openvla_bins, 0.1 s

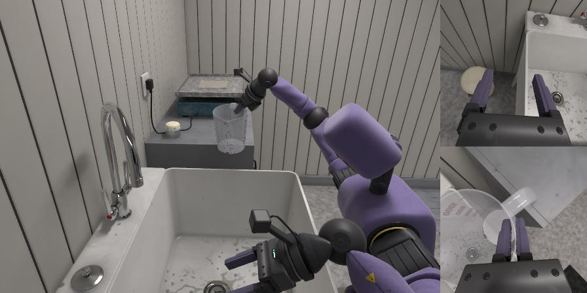R 66 -131 1045, -46 47 75, 66 -39 64, 6. L 20 211 462, -86 43 27, 6 -43 90, 55. Camera 853, -1 -90 -43

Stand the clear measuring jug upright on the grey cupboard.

134 122 139 120 137 136 0 128 128 128 128 128 128 206
